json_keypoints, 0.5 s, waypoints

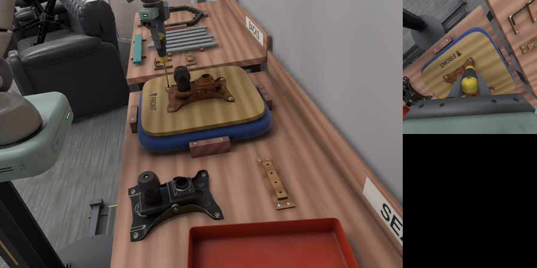R 451 308 256, 0 0 -100, 51 86 0, 31. Base. Camera 492 -770 624, 4 81 -58, 99 -13 -11
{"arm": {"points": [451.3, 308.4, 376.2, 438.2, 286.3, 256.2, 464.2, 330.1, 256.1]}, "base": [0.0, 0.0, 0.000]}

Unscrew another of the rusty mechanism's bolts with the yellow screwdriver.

{"arm": {"points": [451.2, 310.7, 374.3, 464.3, 294.2, 254.4, 438.8, 326.8, 254.2]}, "base": [0.0, -0.2, 0.000]}
